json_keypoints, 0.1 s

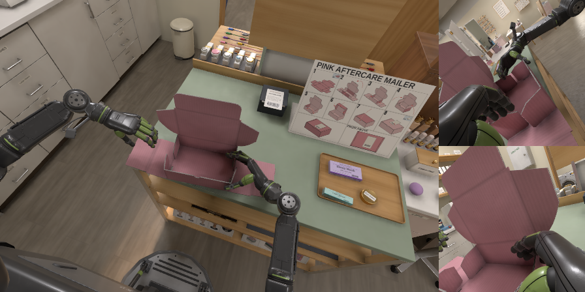R 485 -124 923, -13 91 -39, 94 24 25, 96, tips 15 -14 122, 21 100 125, 6 99 125, -5 99 120, -27 101 104. L 462 186 955, 5 -34 -94, -12 93 -35, 73, tips 15 -3 124, 21 -91 125, 4 -91 126, -13 -91 122, -28 -93 108. Base. Camera 146 -167 1580, 54 13 -83, 32 -95 5
{"right": {"points": [500.5, -233.3, 970.1, 431.0, -137.9, 908.2, 539.8, -110.2, 937.5], "thumb": [15.5, -14.4, 121.8], "index": [20.8, 99.9, 125.5], "middle": [6.4, 99.3, 125.0], "ring": [-4.9, 98.6, 120.2], "little": [-27.3, 100.8, 104.2]}, "left": {"points": [456.1, 227.2, 1067.9, 456.3, 229.2, 939.3, 467.3, 143.0, 971.3], "thumb": [14.8, -3.2, 124.4], "index": [21.1, -90.6, 125.3], "middle": [3.8, -90.9, 125.6], "ring": [-12.8, -91.4, 121.9], "little": [-27.8, -92.9, 107.9]}, "base": [0.0, 0.0, 0.000]}

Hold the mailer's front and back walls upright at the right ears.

{"right": {"points": [501.8, -232.9, 955.9, 428.3, -137.5, 898.6, 538.6, -109.6, 921.1], "thumb": [14.9, -13.7, 122.0], "index": [20.7, 100.0, 125.5], "middle": [4.1, 98.6, 125.2], "ring": [-12.6, 94.8, 121.4], "little": [-27.6, 95.7, 106.5]}, "left": {"points": [451.5, 243.0, 1062.7, 452.2, 242.6, 933.0, 465.6, 152.7, 970.7], "thumb": [14.8, 2.8, 124.4], "index": [21.1, -96.2, 125.3], "middle": [3.8, -97.0, 125.6], "ring": [-12.7, -96.8, 121.9], "little": [-27.8, -97.0, 105.9]}, "base": [-0.1, -0.1, 0.000]}
